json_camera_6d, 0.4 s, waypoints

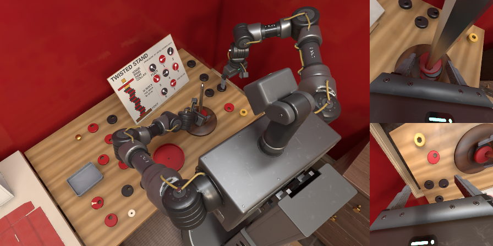R 240 -215 1317, 1 51 86, -82 49 -29, 110. L 87 -49 1355, 43 -18 89, 82 48 -30, 76. Base. Camera 1210, -1 -51 -86
{"right": {"position": [0.240, -0.215, 1.317], "rotation": [0.567, 0.705, -0.425, -0.824, 0.490, -0.286], "gripper": 0.110}, "left": {"position": [0.087, -0.049, 1.355], "rotation": [0.373, -0.856, -0.357, 0.824, 0.483, -0.295], "gripper": 0.076}, "base": [0.000, 0.000, 0.000]}

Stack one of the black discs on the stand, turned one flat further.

{"right": {"position": [0.240, -0.215, 1.317], "rotation": [0.567, 0.706, -0.425, -0.824, 0.489, -0.286], "gripper": 0.110}, "left": {"position": [0.082, -0.047, 1.346], "rotation": [0.374, -0.856, -0.355, 0.824, 0.483, -0.295], "gripper": 0.076}, "base": [0.000, 0.000, 0.000]}
